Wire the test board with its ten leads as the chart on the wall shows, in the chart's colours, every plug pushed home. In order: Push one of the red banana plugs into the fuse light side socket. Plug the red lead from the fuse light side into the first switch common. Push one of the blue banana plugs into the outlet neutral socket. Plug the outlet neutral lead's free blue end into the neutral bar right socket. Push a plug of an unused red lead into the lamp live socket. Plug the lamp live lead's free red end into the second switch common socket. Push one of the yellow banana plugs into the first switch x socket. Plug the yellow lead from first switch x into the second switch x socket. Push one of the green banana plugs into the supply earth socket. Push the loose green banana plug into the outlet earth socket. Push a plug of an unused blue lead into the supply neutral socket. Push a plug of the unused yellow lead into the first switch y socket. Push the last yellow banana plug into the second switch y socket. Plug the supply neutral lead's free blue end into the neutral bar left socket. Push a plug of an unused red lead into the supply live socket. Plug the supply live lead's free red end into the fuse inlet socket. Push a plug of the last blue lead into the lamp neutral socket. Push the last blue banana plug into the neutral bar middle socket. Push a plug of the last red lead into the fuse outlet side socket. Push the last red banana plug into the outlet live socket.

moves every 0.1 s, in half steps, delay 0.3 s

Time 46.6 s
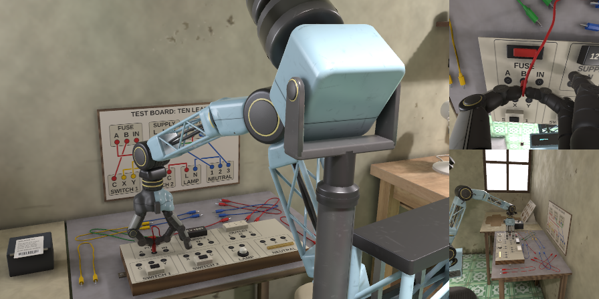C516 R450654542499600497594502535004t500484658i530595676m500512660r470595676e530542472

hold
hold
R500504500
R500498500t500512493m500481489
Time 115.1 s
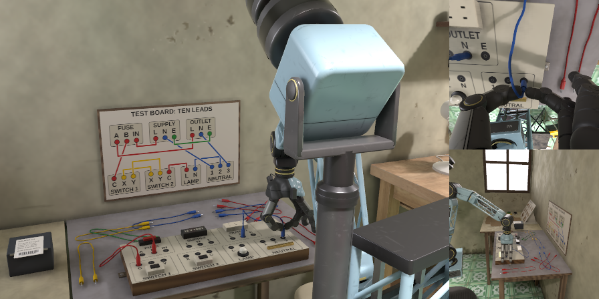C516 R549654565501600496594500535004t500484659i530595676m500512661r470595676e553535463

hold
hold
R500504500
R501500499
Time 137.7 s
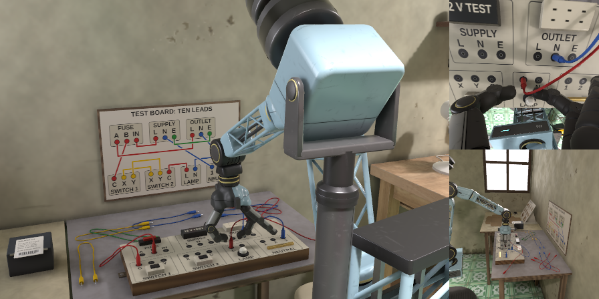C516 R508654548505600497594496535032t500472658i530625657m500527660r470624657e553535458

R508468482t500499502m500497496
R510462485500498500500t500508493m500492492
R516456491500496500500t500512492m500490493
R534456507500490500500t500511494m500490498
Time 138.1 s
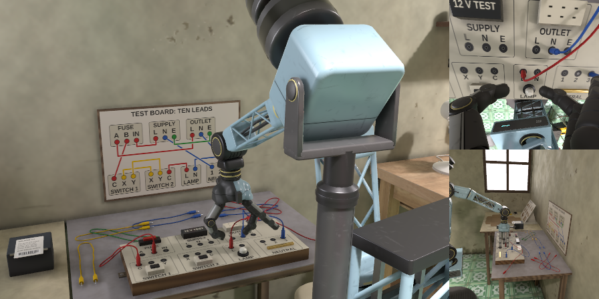C516 R509648545505600498594496535057t500459664i530625657m500540668r470624657e558534454

R559464521500484500500t500506497m500490499
R581478536501474499500m500495500
R595490542501468499500t500502500m500495500
R599496544501464499500t500504501
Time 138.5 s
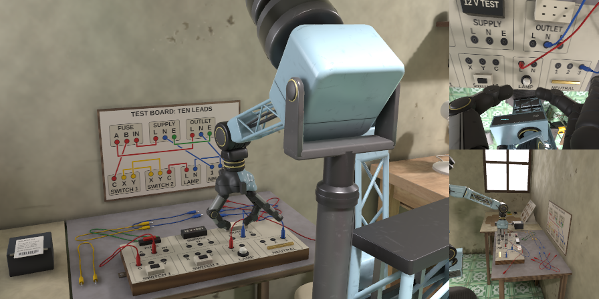C516 R513640543504600498593496538037t500469659i530625657m500529660r470624657e564533450

R601498545501462499500t500505501
R601500545503460497500
R601500545503460497500t500502499i500498501m500495498r500499500
R601500545504460499500t500499500i500500499m500499500r500500499
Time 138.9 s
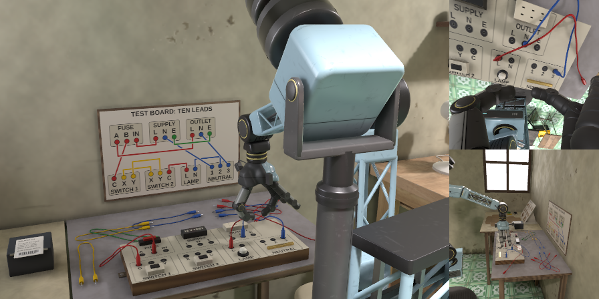C516 R530637551504600500583496556026t500473658i530625657m500522660r470624657e568533449

R601500545504460499500t500500499i500501500m500498499r500501499
R601500545504462499500t500501500m500502501
R601502545501462499500
R599512544501466499500
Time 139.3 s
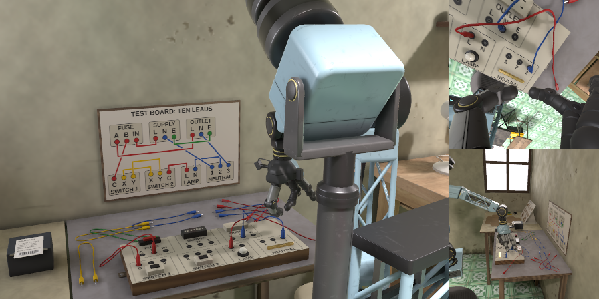C516 R550637560504600503564495577019t500476658i530623658m500519659r470623658e569533450

R595524542501472499500
R581536536503478500500
R563546528503484500500
R538558517
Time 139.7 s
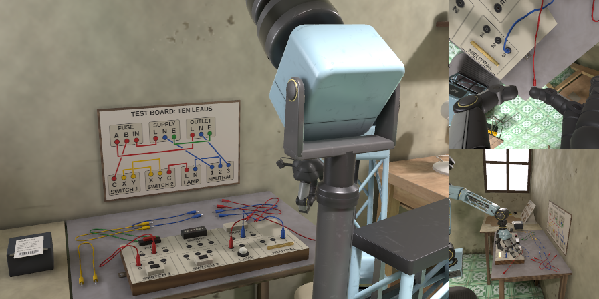C516 R573638569503600505540494592020t500477658i530625657m500520660r470625657e565534458

R517566506501498499500e474508533
R503570500
R499568499
R500560500501500499500
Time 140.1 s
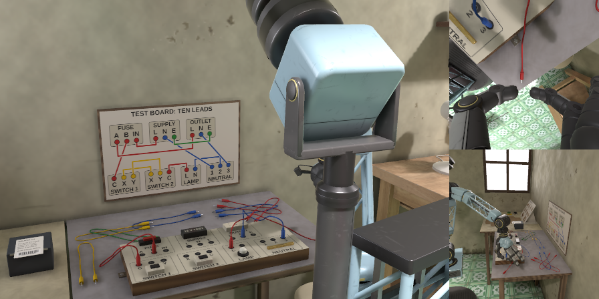C516 R584646574501600506531494595020t500477658i530625657m500520660r470625657e561535465

R500546500
R500526500
hold
hold
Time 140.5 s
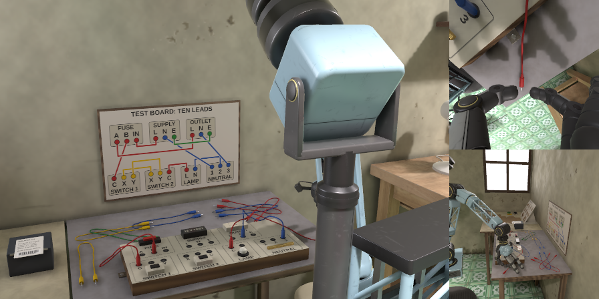C516 R584660574502600506531493595020t500477658i530624657m500520660r470625657e557537471

hold
R497514500
R494528500
R494538500
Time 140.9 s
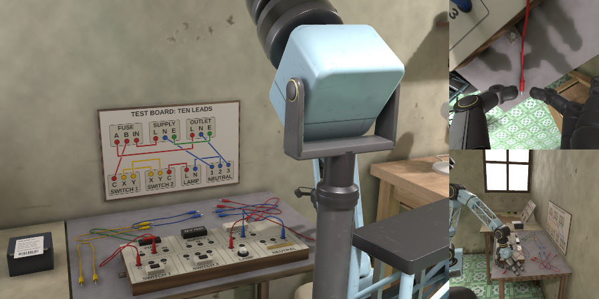C516 R584663574502600507531493595020t500477658i530624657m500520660r470625657e556537473

R496532498
R499524499
R499516499
R500508500
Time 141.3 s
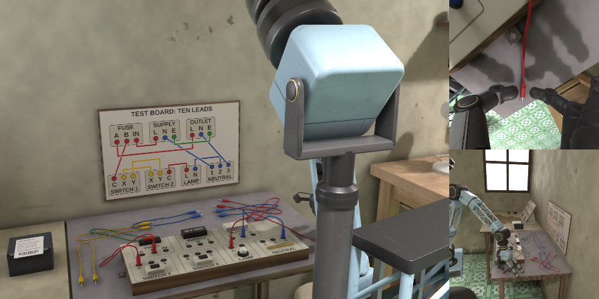C516 R583668574502600507531493595020t500477658i530624657m500520660r470625657e554538476

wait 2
R503500500
R504498502t500500501
hold
R500500500
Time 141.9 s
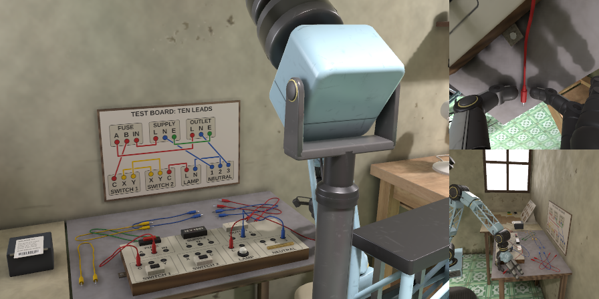C516 R583671574502600507531493595020t500477657i530624657m500520660r470625657e553539478

Rt500502500m500498500
Rt500505500m500495500
Rm500495500
Rt500504500m500495500
Rt500504500m500495500
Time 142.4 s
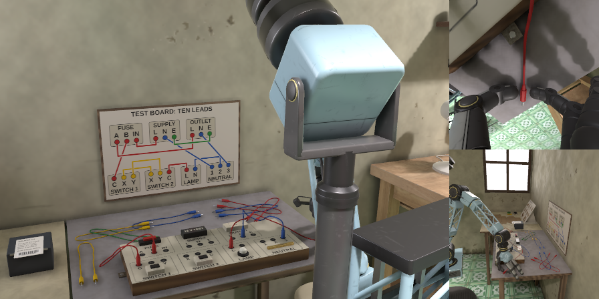C516 R584671574502600507531493595019t500478658i530624657m500520660r470625657e554539478

Rm500495500
Rt500499500m500499500
Rt500500498i500498502m500497497r500497502
Rt500501498i500493506m500495497r500493506
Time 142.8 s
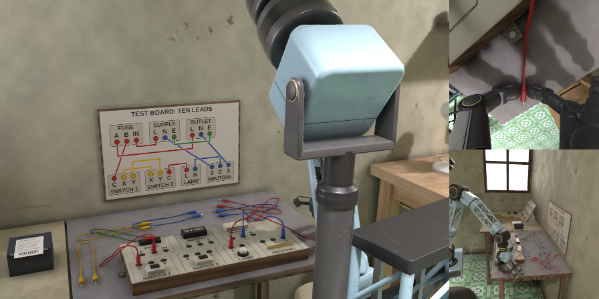C516 R584671574502600507531493595008t500483658i530624657m500514661r470625657e554539477

Ri500493506m500496497r500493506
Rt500503499i500492506m500496499r500492506
Ri500492506r500492506
Ri500492506r500492506
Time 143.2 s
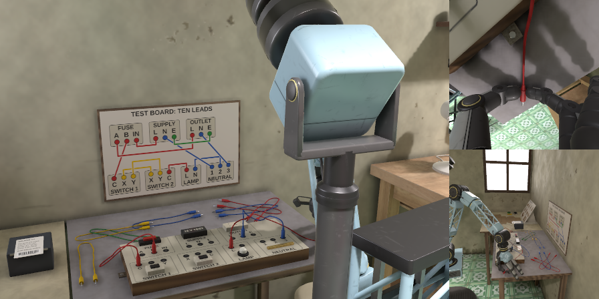C516 R584671574502600507531493595007t500482657i530620661m500512659r470620661e554539478

Rt500503499i500492505m500496498r500492505
Ri500493505r500493505
Rt500503499i500496502m500495498r500497502
R500498500i500500499r500501499
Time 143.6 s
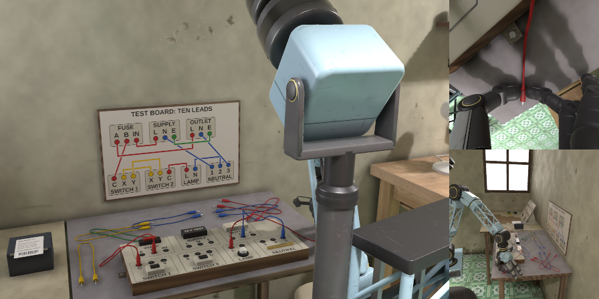C516 R584671574502600507531493595006t500483657i530612667m500512660r470612667e554539478

R500496500i500503498r500504497
R500490500t500503499i500505497r500505496
R501482501t500504499i500505497m500495498r500504497
R500470500t500504498i500501499m500494497r500502499
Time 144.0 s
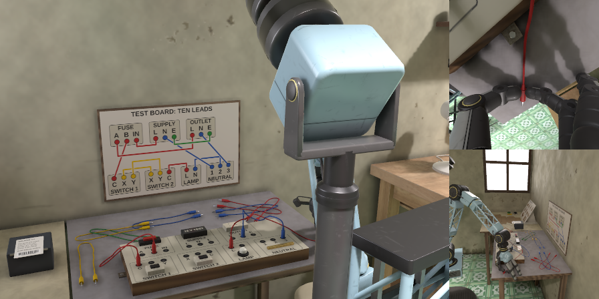C516 R584671574502600507531493595005t500483657i530606670m500512660r470606671e554539477

R500466500t500505498i500499500m500493497r500500501
R500466500i500498502m500492496r500498502
R500474500t500506497i500497502m500491495
Ri500496502m500490495r500499500
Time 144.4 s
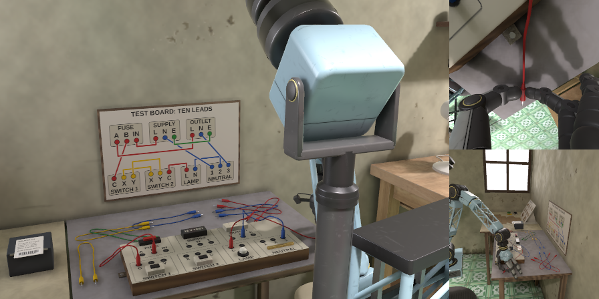C516 R584667574502600507531493595004t500484658i530611667m500511660r470611667e555538475

hold
Rt500507496i500496502m500489494r500498501
Rt500508496i500496502m500488493r500494503
R500496500i500495503m500487493r500493504
